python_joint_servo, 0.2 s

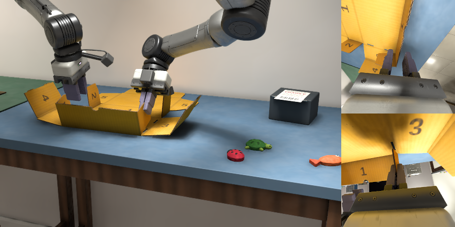R joints 49 24 -90 84 86 -88 59, 346 -95 68, -60 -1 -80, 1 -100 0, 2. L joints 69 20 -128 125 32 -78 36, 279 74 112, 26 1 -97, -97 -1 -26, 26. Torso joints 508. Base. Camera -712 -551 413, 90 33 -30, 34 -94 0
right.servo_j([0.851, 0.422, -1.571, 1.466, 1.506, -1.538, 1.032])
right.gripper.move(0.002)
left.servo_j([1.197, 0.346, -2.237, 2.180, 0.553, -1.355, 0.620])
left.gripper.move(0.026)
torso.move(0.508)
base.move(0.000, 0.000, 0.000)

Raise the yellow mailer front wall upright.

right.servo_j([0.848, 0.400, -1.565, 1.404, 1.546, -1.569, 0.991])
right.gripper.move(0.000)
left.servo_j([1.166, 0.349, -2.235, 2.129, 0.533, -1.326, 0.595])
